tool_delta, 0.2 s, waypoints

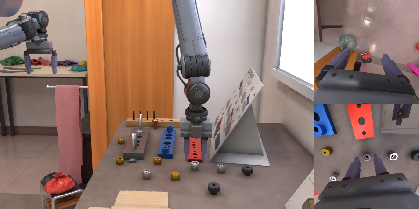R 119 421 982, 0 100 0, 100 0 -6, 40. L -481 217 1406, 0 100 0, -100 0 -5, 94. Base. Camera 466, 0 25 97, 100 0 0

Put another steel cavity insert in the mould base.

R500500508500500500500 L500500500 B500500500
